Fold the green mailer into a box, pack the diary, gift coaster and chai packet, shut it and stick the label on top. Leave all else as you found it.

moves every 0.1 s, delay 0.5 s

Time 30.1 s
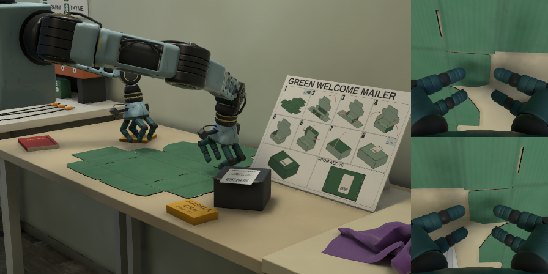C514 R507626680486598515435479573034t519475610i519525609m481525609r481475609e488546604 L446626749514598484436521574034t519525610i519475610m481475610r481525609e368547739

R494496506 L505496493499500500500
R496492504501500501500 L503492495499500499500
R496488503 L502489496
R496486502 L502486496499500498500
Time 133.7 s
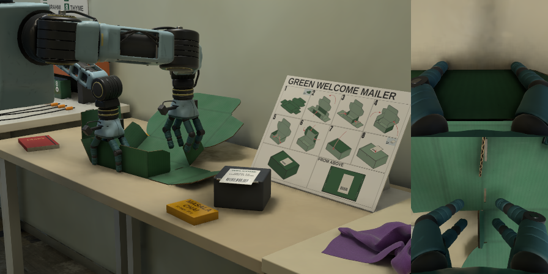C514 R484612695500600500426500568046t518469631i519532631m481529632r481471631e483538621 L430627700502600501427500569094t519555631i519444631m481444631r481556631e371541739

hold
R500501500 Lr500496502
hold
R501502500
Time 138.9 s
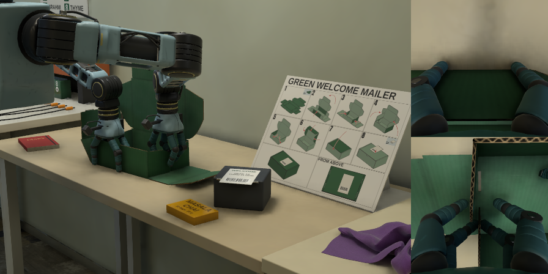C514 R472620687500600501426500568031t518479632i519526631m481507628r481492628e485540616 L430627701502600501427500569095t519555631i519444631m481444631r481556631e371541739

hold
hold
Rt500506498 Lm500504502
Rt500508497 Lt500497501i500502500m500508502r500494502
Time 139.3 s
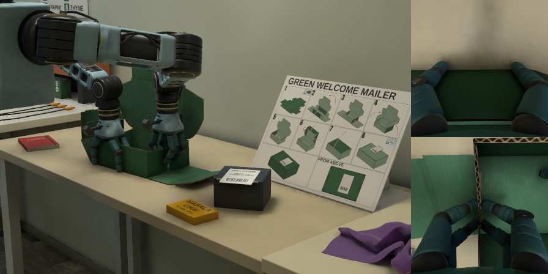C514 R472620687500600501426500568001t518493630i519510627m481507628r481492628e485540616 L430627700501600502427500569095t519556631i519444631m481444631r481556631e372541739

R500503500t500511496 L498505500t500487499i500512500m500515497r500487499
Rt500512495 L498501500t500488499m500514498
R500504500t500513495 L497496499t500489495i500511496m500515495r500487498
L497491498t500485485i500512488m500522484r500485490
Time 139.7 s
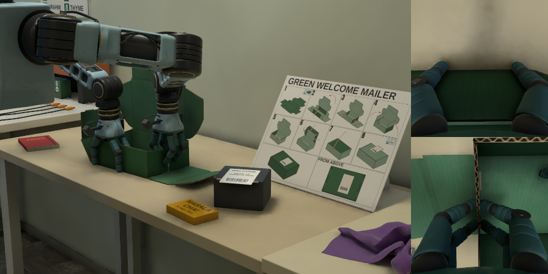C514 R472620687500600501426500568000t519492631i519507626m481507628r481492628e485540616 L430627700501600502427500569095t519556631i519444631m481444630r481556631e372541739

R500504500 L498475497499499500500t500484483i500516482m500517484r500481483
L498458497t500487486i500514484m500513486r500485484e494477506
L498444498t500496494i500511488m500504494r500489487
L498438499t500498497i500504495m500503497r500496495
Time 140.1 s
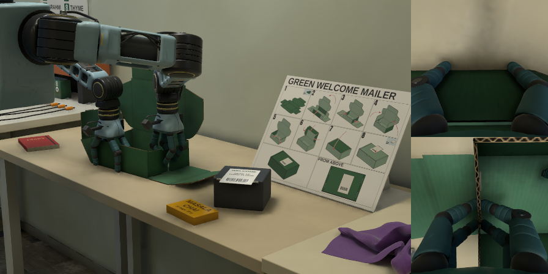C514 R472620687500600500426500567000t519494630i519508627m481506628r481492628e485540616 L429627701500600501427499568075t519545630i519453631m481453629r481550630e372541739

L498437502499500500500t500499498i500502497m500501498r500497497
L497438507498500499500t500495498i500506498m500507497r500494498
L494442518495500496500t500500499i500500499m500500499r500499499
L490447530492500493500t500500499i500500499
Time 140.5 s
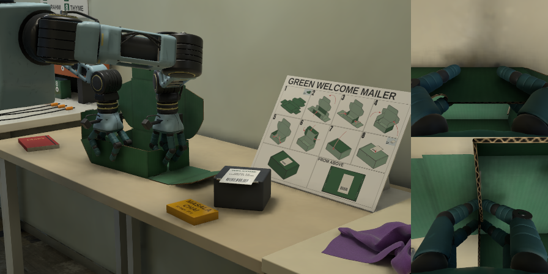C514 R472621687500600500426500567000t519496630i519509627m481506627r481492628e485540616 L429620700500600501426500568044t519529614i519468617m481471614r481532617e370538741

L487457540489500489500t500501500i500498500m500498500
L485466545487500487500e432497506
L484479545486500485500
L485490543485500484500
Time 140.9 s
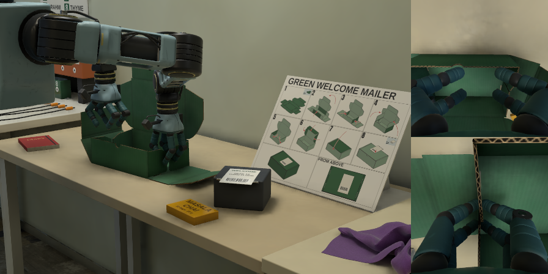C514 R472621687500600500426500567000t519496630i519509627m481506627r481492628e485540616 L428599700502600500426501567036t519526611i519474611m481474611r481526611e366528743

L485501538485500483500
L486506536485500483500
L487512532485500483500
L489516529485500483500
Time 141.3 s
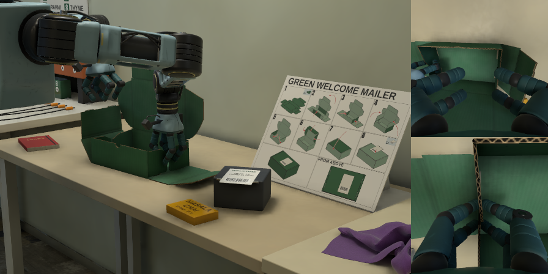C514 R472621687500600500426500567000t519496630i519509627m481506627r481492628e485540616 L425583712513599488427517566036t519526611i519474611m481474611r481526611e347525746

L493522522485500484500
L498528514487499485500
L502530506489499488500
L504528501492499490500
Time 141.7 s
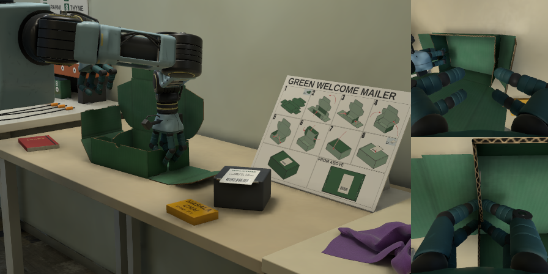C514 R472621687500600500426500567000t519496630i519509627m481506627r481492628e485541616 L420581725531590471434543561036t519526611i519474611m481474611r481526611e326528744

L503520499495500493500
hold
L501503499
hold
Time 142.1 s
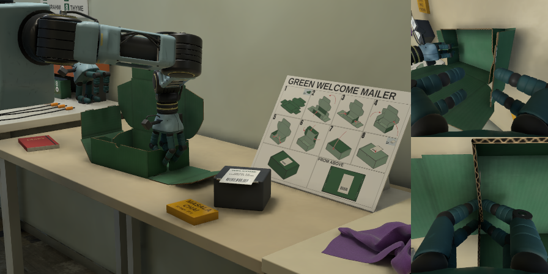C514 R472621687500600500426500567000t519496630i519509627m481506627r481492628e485541616 L418587733547576455444565551036t519526611i519474611m481474611r481526611e318533741

hold
hold
hold
L501499499
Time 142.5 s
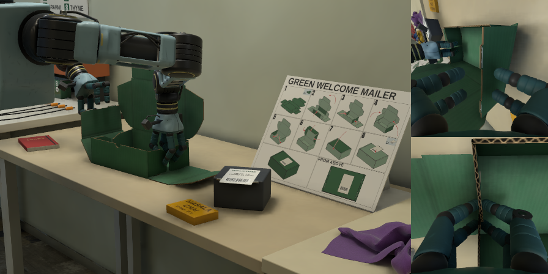C514 R472621687500600500426500567000t519496630i519509627m481506627r481492628e485541616 L419595734555567450451574546036t519526611i519474611m481474611r481526611e318536741

L502499499
hold
L501500499
hold
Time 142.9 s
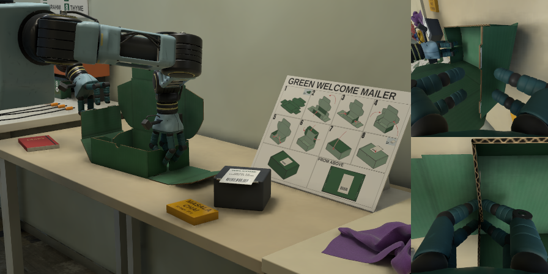C514 R472621687500600500426500567000t519496630i519509627m481506627r481492628e485541616 L419595734555567450451574546036t519526611i519474611m481474611r481526611e318536741

hold
L505501494
L510501489500499500500
L513502485
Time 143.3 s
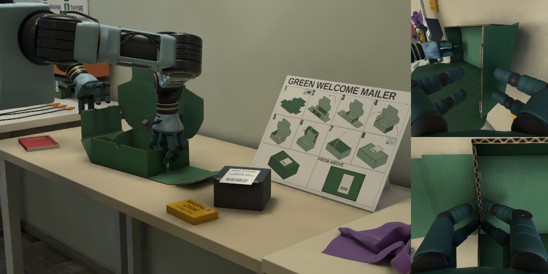C514 R472621687500600500426500567000t519496630i519509627m481506627r481492628e485541616 L419595734555567450451574546036t519526611i519474611m481474611r481526611e318536741

L515501484
L515500485e511499504
L515498485
L515498486
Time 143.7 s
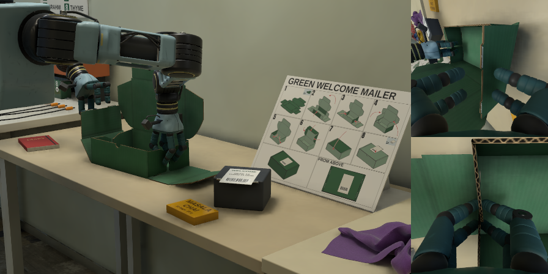C514 R472621687500600500426500567000t519496630i519509627m481506627r481492628e485541616 L419595733555567450451574546036t519526611i519474611m481474611r481526611e319536741

L515499486
L516501485
L516502485
L516503485
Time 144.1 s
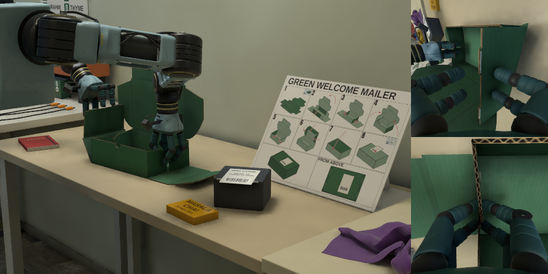C514 R472621687500600500426500567000t519496630i519509627m481506627r481492628e485541616 L424596728555567451450574545036t519526611i519474611m481474611r481526611e322537742

L515505486
L514507487
L514508487
L514509487t500501500
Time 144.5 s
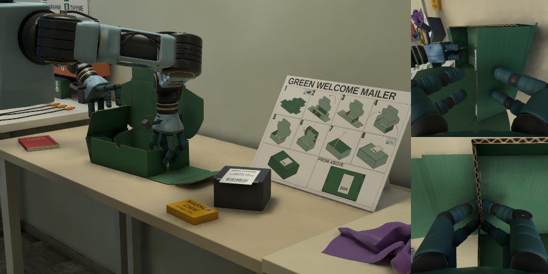C514 R472621687500600500426500567000t519496630i519509627m481506627r481492628e485540616 L430595723555567451450574545036t519526611i519474611m481474611r481526611e327537744

L513508487
L509506491
hold
L502501498
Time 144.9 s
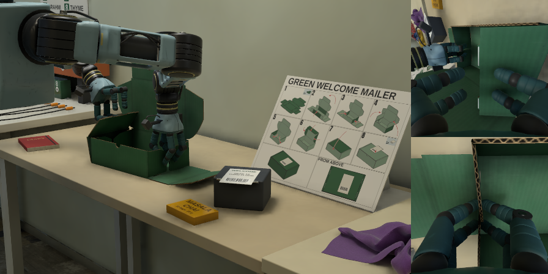C514 R472621687500600500426500567000t519496630i519509627m481506627r481492628e485540616 L434597719555567450450574545036t519526611i519474611m481474611r481526611e331538745

Le502496501
hold
hold
hold
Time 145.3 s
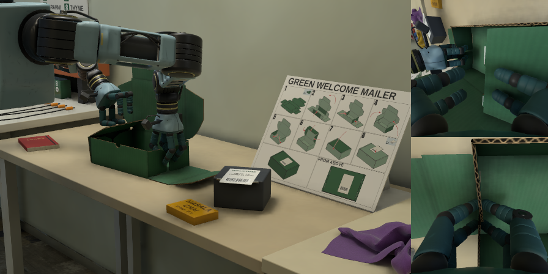C514 R472621687500600500426500567000t519496630i519509627m481506627r481492628e485540616 L438600715555567450450574545036t519526611i519474611m481474611r481526611e335540745

L491493509
L482486519
L473483527
L469486529
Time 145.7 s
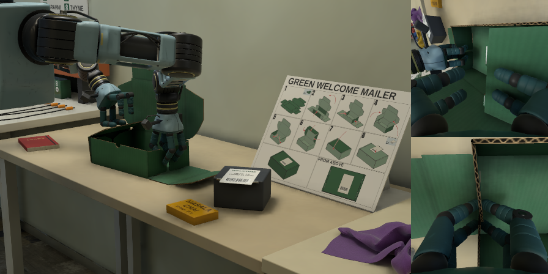C514 R472621687500600500426500567000t519496630i519509627m481506627r481492628e485540616 L439600715555567451450574545036t519526611i519474611m481474611r481526611e336539745

L467491529
L467496529t500499500
L467499529500501501500t500499500
L467503529501501502500t500499500
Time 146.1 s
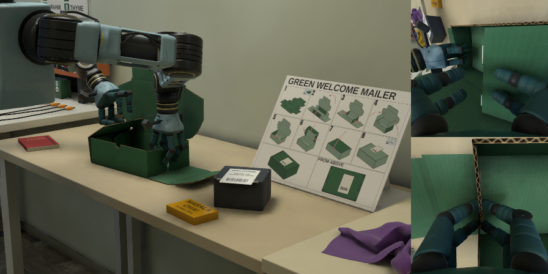C514 R472621687500600500426500567000t519496630i519509627m481506627r481492628e485540616 L436598718555567451450574545036t519526611i519474611m481474611r481526611e333538745

L469509528503500504500t500501500
L473515524504500505500t500501500
L482514516504500505500
hold
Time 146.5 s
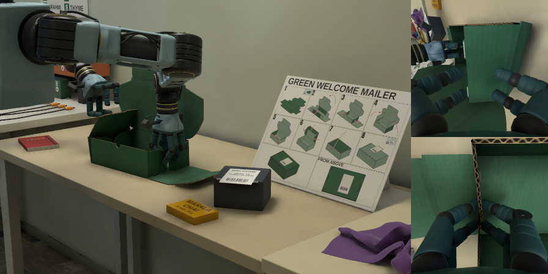C514 R472621687500600500426500567000t519496630i519509627m481506627r481492628e485541616 L426594728555567451450574545036t519526611i519474611m481474611r481526611e323536743

hold
hold
L500499499500500500500
hold
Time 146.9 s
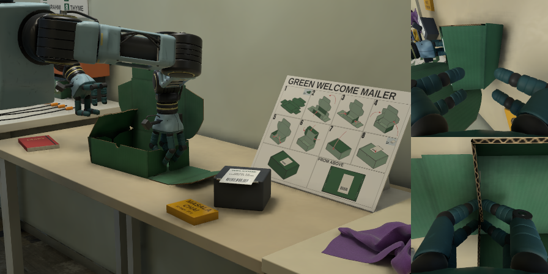C514 R472621687500600500426500567000t519496630i519509627m481506627r481492628e485541616 L415597738553570452448571547036t519526611i519474611m481474611r481526611e316535741

hold
L505510495502500502500
L510519491504500504500
L516524485505500505500e521503508
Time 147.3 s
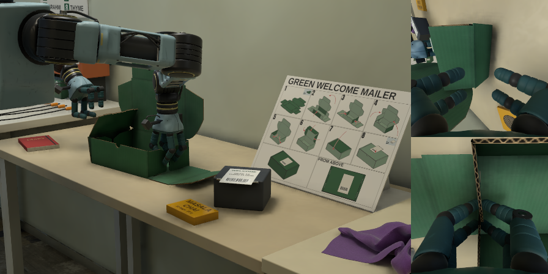C514 R472621687500600500426500567000t519496630i519509627m481506627r481492628e485541616 L412599740551572454446569549036t519526611i519474611m481474611r481526611e316535740

L520521481505500506500e523503508
L523515479505500505500
L525511477505500505500
R501502499 L526507476506500506500
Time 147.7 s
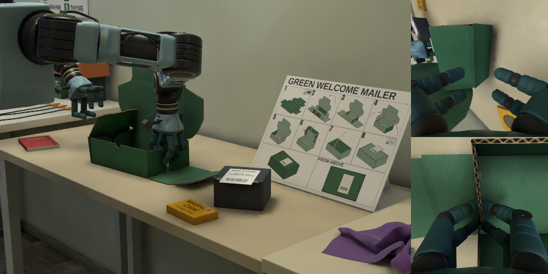C514 R472621687500600500426500567000t518496630i519509627m481506627r481492628e485541616 L412599740551573454446569549036t519526611i519474611m481474611r481526611e316535740

R501501499 L525506477507500508500
R501500499 L517510483507500507500
R500499499 L509514490
L506517494501499501500
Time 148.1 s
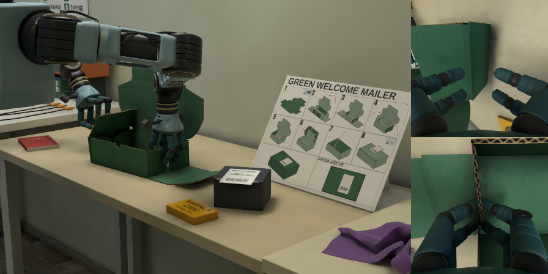C514 R472621687500600500426500567000t518496630i519509627m481506627r481492628e485540616 L418607734546578458442562553036t519526611i519474611m481474611r481526611e323537743

L505516494498500498500
L505511495
R500500500 Lm500499501
hold
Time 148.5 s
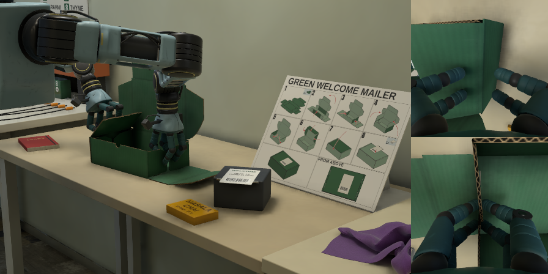C514 R472620687500600500426500567000t519496631i519509627m481506627r481492628e485540616 L427611727539585464437553558036t519526611i519474610m481474610r481526611e334538745

hold
hold
L501504497503499503500
L502508494507499507500i500499501e515496502
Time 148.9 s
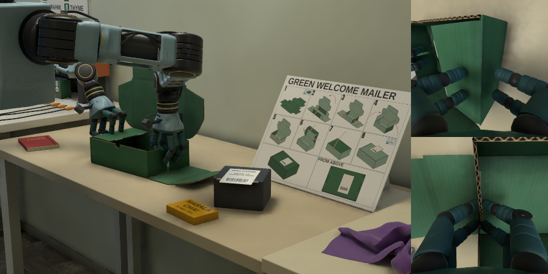C514 R472620687500600500426500567000t519496631i519510627m481506628r481492628e485540616 L429615725540584463438554557036t519526611i519474610m481474610r481526611e336540745

L502511494510499511500e524493503
L502512495512500513500
L501512498512500514500
L500512499513500514500
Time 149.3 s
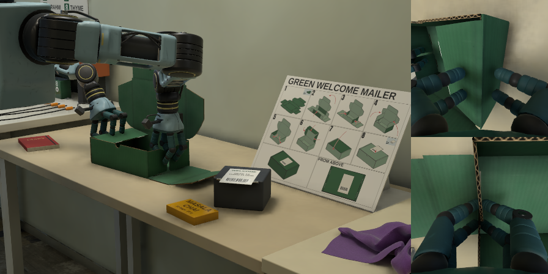C514 R472620687500600500426500567000t519496631i519510627m481507628r481492628e485540616 L429616725540584463438554557036t519526611i519474610m481474611r481526611e336540745

L500513499513500514500
L500514499513500514500
L500514500513500514500
L499512501512500514500
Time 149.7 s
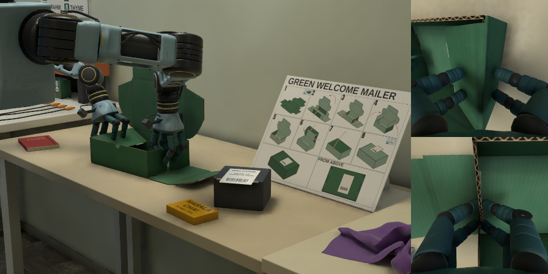C514 R472620687500600500426500567000t519496631i519510627m481507628r481492628e485540616 L429619724531591471433542561037t519526611i519474611m481474611r481526611e342539746

L495511503510500510500
L492509506506500506500
L492507505
L495503503501500501500
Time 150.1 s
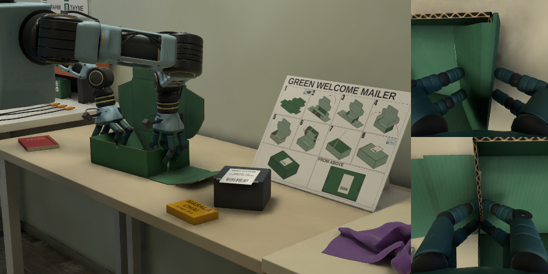C514 R472620687500600500426500567000t519496631i519510627m481507628r481492628e485540616 L429623724516598485428522566037t519526611i519473611m481474611r481526611e352538745

L498501501
Li500501500
Li500501499
Lt500497498i500501500r500497498
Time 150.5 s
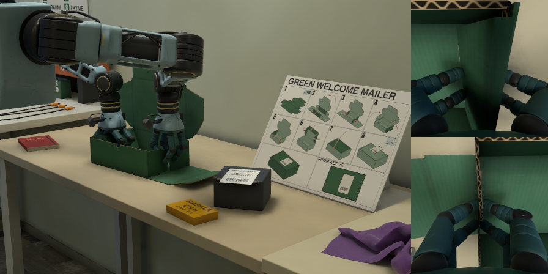C514 R473620687500600500426500567000t519496631i519510627m481507628r481492628e485540616 L428627725503600497426504567037t519526611i519473611m481474611r481526611e360538744

Li500499500
Lt500496499i500500501r500497498
Lt500495500r500496499
Lt500495500r500495500
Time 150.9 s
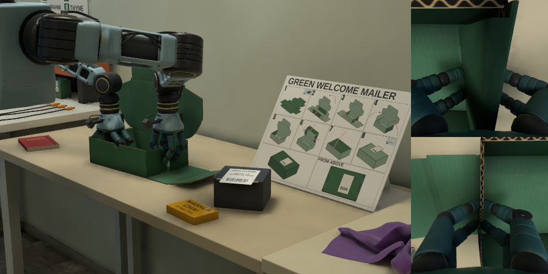C514 R472620687500600500426500567000t519496631i519510627m481507628r481492628e485540616 L427628726502600498426503567037t519526611i519473611m481474611r481526611e359538744

Lt500495500r500495500
Lt500500499r500495500
Lt500501500r500498500
Lt500495497i500509496m500509496r500493496
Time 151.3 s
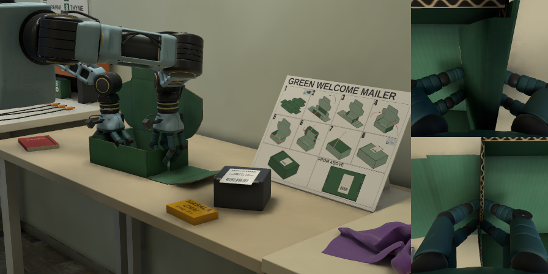C514 R472620687500600500426500567000t519496631i519510627m481507628r481492628e485540616 L427628726502600498426503567034t519524609i519473611m481474611r481524609e359538744

Lt500489493i500517490m500517490r500486490
Lt500486490i500522485m500522485r500481485
Lt500489493i500518489m500518489r500484488
Lt500488493i500514490m500514490r500484489
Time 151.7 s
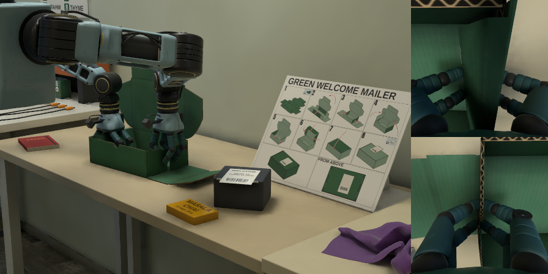C514 R472620687500600500426500567000t519496631i519510627m481507628r481492628e485540616 L427628726502600498426503567030t519519609i519473612m481473611r481520609e359538744

Lt500490494i500508495m500509495r500488494
Lt500491495
Lt500492496
Li500509493m500510493r500488493
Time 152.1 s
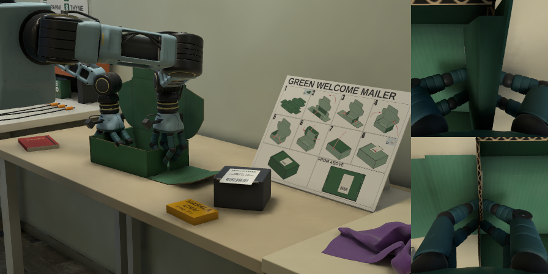C514 R472620687500600500426500567000t519496631i519510627m481507628r481492628e485540616 L427628726502600498426503567018t519515606i519481608m481481607r481514606e359538744

L499500499502500502500
L498501500503500504500t500493494
L497502501504500505500
L497502501504500505500
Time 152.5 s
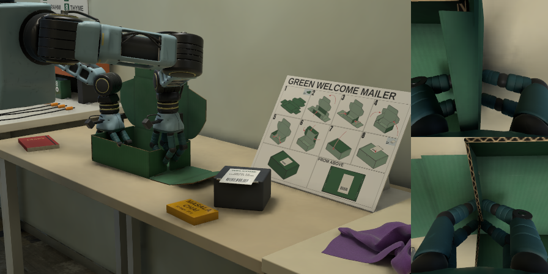C514 R472620687500600500426500567000t519496631i519510627m481506628r481492629e486540616 L427628726502600498426503567004t519508605i519488604m481488604r481507603e359538744

L497501501
Le506496499
hold
Lr500488490
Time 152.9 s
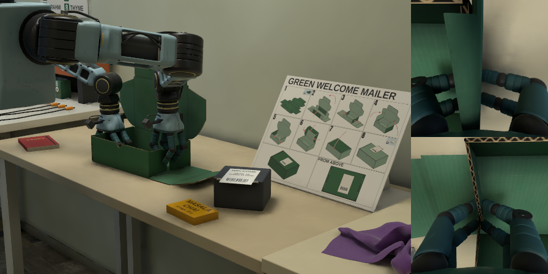C514 R472620687500600500426500567000t519496631i519510627m481506628r481492629e486540616 L426629726501600500426501567004t519507606i519488605m481488604r481507604e360538744

hold
Rt500485502i500508502m500508502r500493502 Lt500494495i500507495m500509494r500490491
Rt500465501i500527504m500530504r500471503 L500500499t500496497i500504497m500506496r500492494
Rt500470500i500523503m500525503r500476502 L499501499t500497498i500502498m500504497r500494495
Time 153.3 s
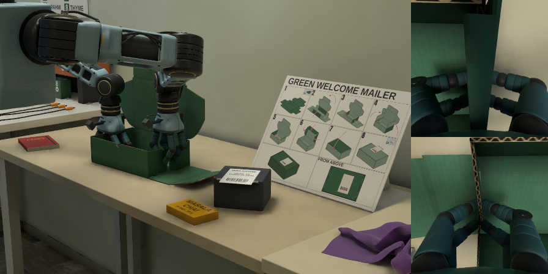C514 R472620687500600500426500567000t519496631i519510627m481507628r481492628e485540616 L426629727497600503426495567003t519508606i519488604m481488604r481507605e362538743

Rt500483499i500514502m500516502r500485501 L499502499t500498499i500501500m500503499r500495497
Ri500502499m500504499r500497499 L499502499t500499499i500501500m500502499r500496497
Rt500496492i500503487m500505487r500496487 L499503499t500499499i500501500
Rt500506482i500499482m500499482r500501482 L500505499i500501500m500502499r500497498
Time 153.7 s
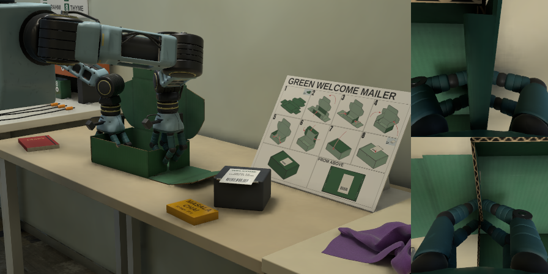C514 R472620687500600500426500567005t519490631i519511628m481509628r481490629e486540616 L426629727497600503426495567004t519508606i519488604m481488604r481507605e363537743

Rt500506482i500498483m500498483r500501483 L500508499t500499499i500500501
Rt500508486i500496488m500496488r500504488 L499510499m500501501
Rt500498500i500501499m500501499r500499499 L499511499i500499501r500498499
Rt500502499i500495497m500495497r500505497 L499512499m500500502r500499502
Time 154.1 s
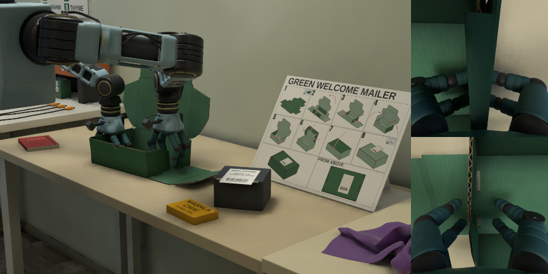C514 R472620687500600500426500567048t519466631i519530631m481529631r481471631e485540616 L426630727497600503426495567005t519508607i519486605m481487605r481507605e363538743

Rt500501499i500500499m500500499r500500499 L499512499i500499500
Rt500505496i500496497m500496497r500504497 L499512499r500499502
Rt500505496i500495497m500495497r500505497
Rt500499500i500500499m500500499r500500499 Lt500498500i500502500m500502500r500496500
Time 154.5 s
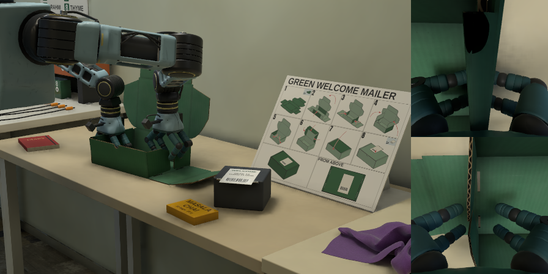C514 R472620687500600500426500567038t519473612i519527612m481527613r481473613e485540616 L426630727497600503426496567006t519508606i519486606m481486604r481507603e363538743

Rt500499500i500502500
hold
Rm500502500r500498500
R500498500 Li500501500r500498499
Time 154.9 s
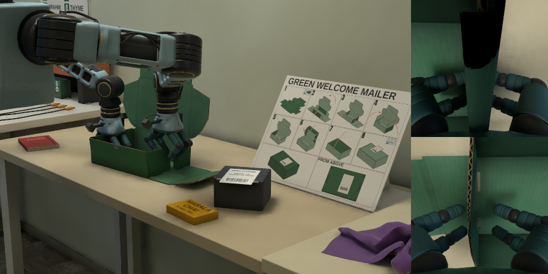C514 R472620687500600500426500567035t519474611i519525611m481526611r481475611e485541616 L426631727497600503426496567007t519508606i519485606m481486606r481508606e363539743

R500491500 Lt500499500i500500499m500501500r500499500
R500484500 Lt500501500i500499500m500499500r500501500
R501479501 Lt500504500i500496500m500496500r500503500
R501477501 Lt500507500i500494500m500494500r500507500
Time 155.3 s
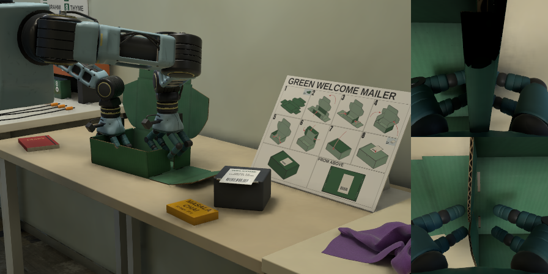C514 R472620687500600500426500567035t519474611i519525610m481525611r481475611e485541616 L426631727497600503426496567006t519508607i519486606m481486606r481508606e363539743

R501477500 Lt500517503i500488506m500487506r500518503
R500477500 L498509500t500516503i500491504m500490505r500519503
R500477500e502485499 L498501499499500500500t500511503m500494503r500512503
R500477501e501487501 L499493499499500499500
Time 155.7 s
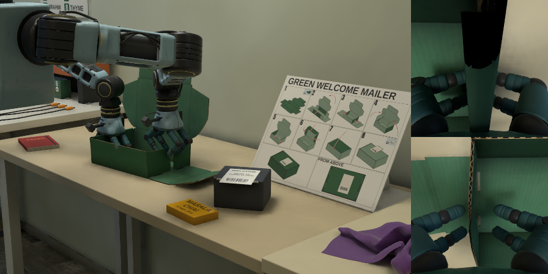C514 R472618687500600500426500567036t519474611i519526611m481526611r481474611e486540616 L426631727497600503426496567007t519508607i519485606m481486606r481508606e363539743

R500477501e501487500 L500484499498500498500t500501501m500499500r500501501
R498477499 L500479498498500498500
R498484498 L499482497
L499490498
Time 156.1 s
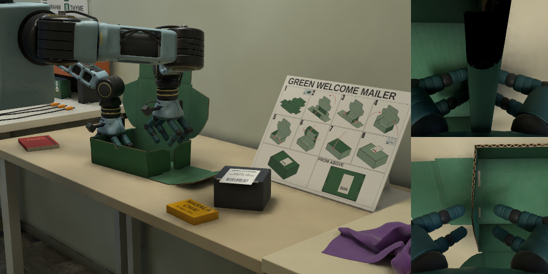C514 R472609687500600501426500568036t519474611i519526611m481526611r481474611e487535614 L426631727497600503426496567033t519525609i519475610m481475611r481524609e363539743

hold
R500500500
hold
hold
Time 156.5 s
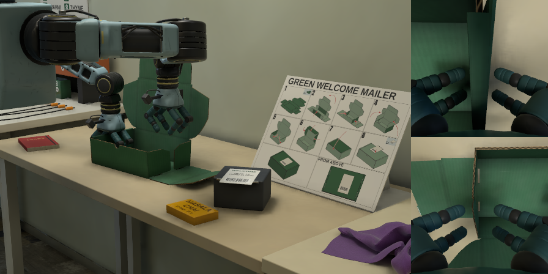C514 R473602688500600500426500567036t519474611i519526611m481526611r481474611e487532614 L426627727499600501426499567036t519526610i519474610m481474611r481526610e361537744

hold
R499499498
R498499498 L498500499
hold
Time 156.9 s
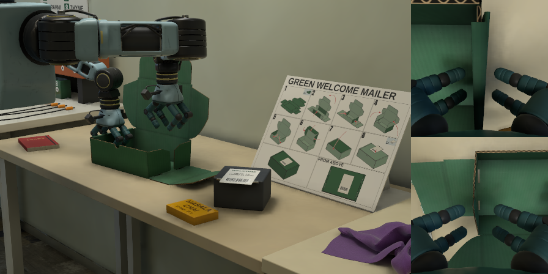C514 R472600687500600500426500567036t519474611i519526611m481526611r481474611e487531613 L426625727499600500426499567036t519526611i519474610m481474611r481526610e360536744

hold
hold
R512502487504500505500 L500489499t500503503i500497503m500497503r500503503
R525506476509500509500 L500478499t500514514i500483518m500484517r500516518
